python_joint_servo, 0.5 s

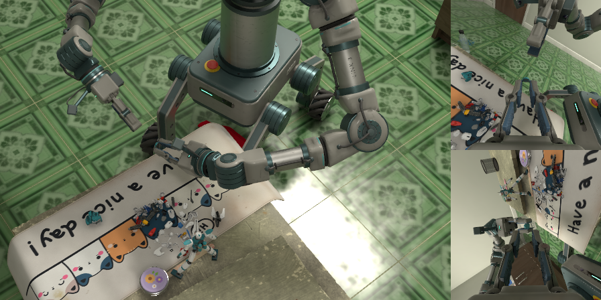R joints 39 31 -27 117 76 -65 60, 485 -38 233, 12 85 -51, -34 -45 -83, 23. L joints 56 45 -56 101 113 -48 -57, 481 45 190, -5 -92 -39, -95 -8 32, 14. Torso joints 56. Camera 1209 637 1554, -49 -28 -83, -54 84 3
right.servo_j([0.681, 0.547, -0.474, 2.038, 1.329, -1.141, 1.052])
right.gripper.move(0.023)
left.servo_j([0.986, 0.778, -0.985, 1.769, 1.979, -0.839, -1.002])
left.gripper.move(0.014)
torso.move(0.056)

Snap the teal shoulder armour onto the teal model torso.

right.servo_j([0.671, 0.469, -0.525, 1.996, 1.266, -1.087, 1.054])
left.servo_j([0.875, 0.724, -0.873, 1.709, 2.145, -0.891, -1.251])
left.gripper.move(0.010)
